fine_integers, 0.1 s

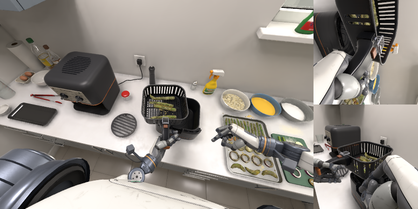R 298 -191 1164, -20 68 -70, 75 57 34, 0, tips 21 44 80, 17 48 125, 6 43 74, -10 40 66, -22 38 60. L 286 -38 1148, 50 -83 25, -72 -24 65, 0, tips 15 -58 119, 19 -75 124, 5 -39 121, -12 -60 122, -27 -88 110. Camera 109 14 1648, 54 11 -84, 21 -98 0
29786,-19099,116427,-9625,-23306,-8250,0,2135,4368,8036,1712,4814,12461,593,4339,7397,-972,3999,6591,-2218,3831,6016,28620,-3844,114842,13993,-2060,11614,0,1504,-5824,11882,1907,-7490,12383,479,-3855,12091,-1206,-5994,12174,-2737,-8770,10968

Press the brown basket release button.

29792,-19090,116452,-9627,-23313,-8250,0,2207,4385,8045,1671,4863,12490,602,4361,7442,-970,4000,6582,-2217,3832,6008,28225,-1467,115158,13985,-1560,12969,0,1175,-6663,11445,2122,-6459,12316,461,-3806,12063,-1213,-6073,12178,-2728,-8837,10976
